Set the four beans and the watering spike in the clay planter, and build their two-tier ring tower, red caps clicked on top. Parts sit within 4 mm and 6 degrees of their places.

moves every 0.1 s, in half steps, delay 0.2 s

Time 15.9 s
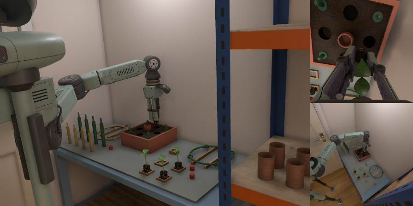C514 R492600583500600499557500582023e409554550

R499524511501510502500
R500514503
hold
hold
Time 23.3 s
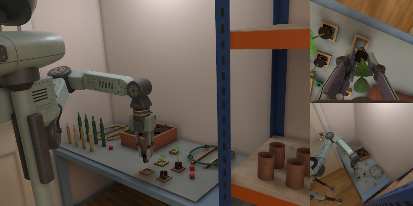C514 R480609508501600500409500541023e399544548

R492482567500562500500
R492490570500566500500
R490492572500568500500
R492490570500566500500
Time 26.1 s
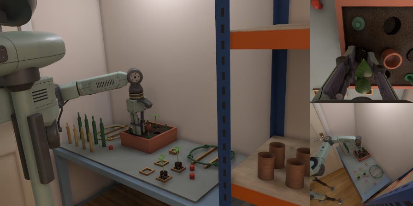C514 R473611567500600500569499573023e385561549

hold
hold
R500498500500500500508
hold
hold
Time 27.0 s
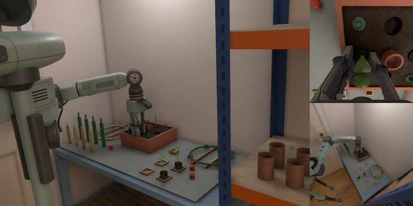C514 R473611567500600500569499573034e385561549

R503444497500502500500
R505428493500504500500e509438492
R507418486498506501500e512430490
R513424475500512500500e516446491
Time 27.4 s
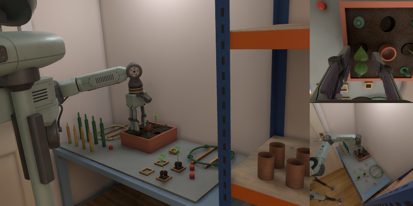C514 R474600566501600500570499572042e386554548

R523446465500518500500
R531472450500526500500
R539494438500532500500
R542512429500538500500
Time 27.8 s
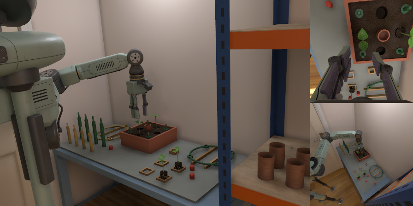C514 R478588559500600500578500562042e390546547

R545520424500540500500
R547522423500540500500
R547522426498538501500
R547522426497538500500
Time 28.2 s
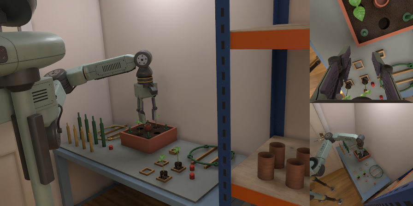C514 R487591544500600501592500538042e398547548

R545522424499540498500
R547520423500540500500
R547520423500540500500
R545522424499538498500
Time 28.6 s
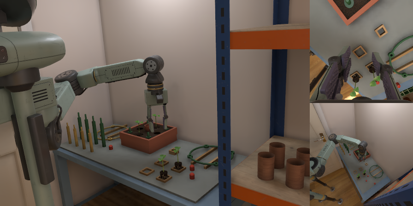C514 R497596528500600500599500510042e411549549

R544522425499538498500
R542520432500536500500
R537518439500532500500
R526514457499522498500
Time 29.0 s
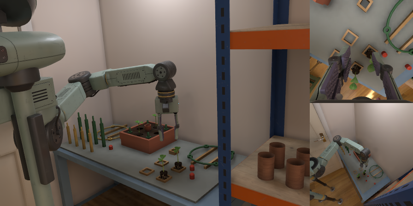C514 R507600512500600500598500482042e424551547

R516512470499514498500
R510508484500508500500
R505502493500504500500
hold
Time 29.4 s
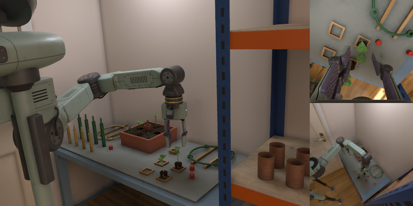C514 R511603505500600500596500471042e431553546

hold
hold
R500508500
R498518501
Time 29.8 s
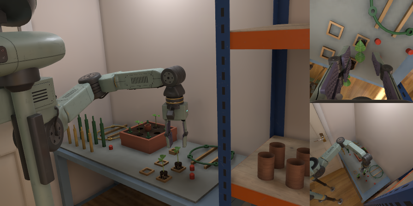C514 R511603505500600500595500470042e431553546

R500536503
R501548502
R500558500
R500558500
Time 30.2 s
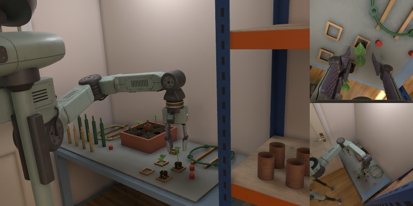C514 R511609505500600500595500470042e431556547

R498554501
R498540501
R500524500
R500512500500500500480
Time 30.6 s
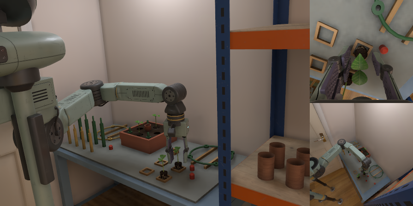C514 R511620505500600500595500470042e431561547

R500504500
R500502500
hold
hold
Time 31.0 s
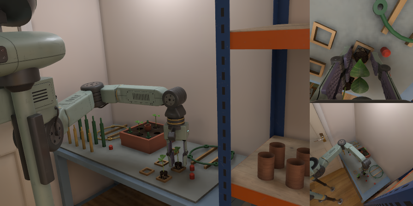C514 R511622505500600500595500470029e431562547

hold
hold
hold
hold
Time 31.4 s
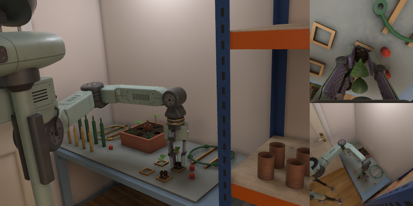C514 R511622505500600500595500470024e431562547

R500488500
R500476503
R498456507
R496444514500502500500
R495434534500504500500
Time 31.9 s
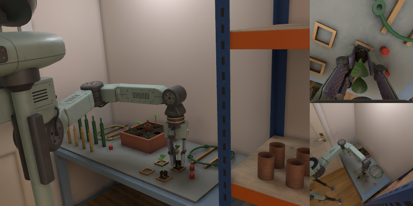C514 R511620505500600500595500470023e431561547

R490436553498508501500
R483446575498512501500
R478460590500514500500
R471470601500514500500
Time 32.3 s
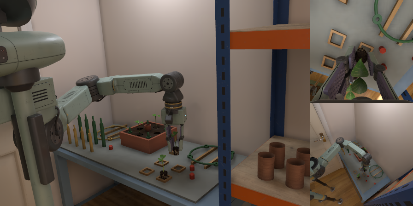C514 R509605514500600500594500466023e424554548

R466472605500514500500
R463474608500516500500e444478503
R459472606502516499500e446470499
R455472604503516500500
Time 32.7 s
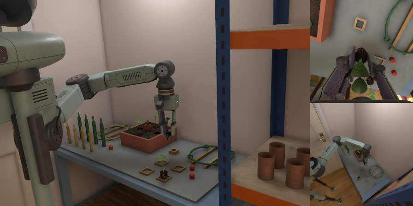C514 R503599535500600499590499456023e413552549

R451474600501516502500
R445478602501518502500
R446486597500518500500e456484495
R440496596502516499500e455478494
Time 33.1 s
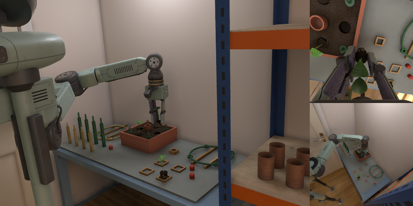C514 R493593557500600499584500446023e404550549

R439504592502514499500e459490495
R441524582501514502500
R450542567501512502500
R462550548503510500500
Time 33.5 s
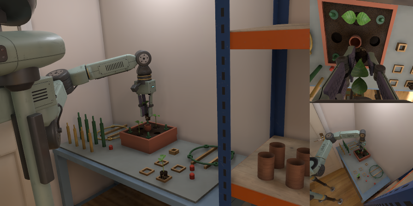C514 R480593577501600499577499436023e395548548

R472550535502506499500
R486542517500504500500
R494532505
R500516500
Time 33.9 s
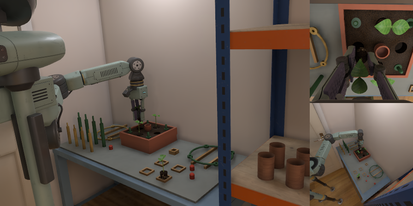C514 R473603586500600499573499432023e391554549

hold
hold
R500504500
R500508500
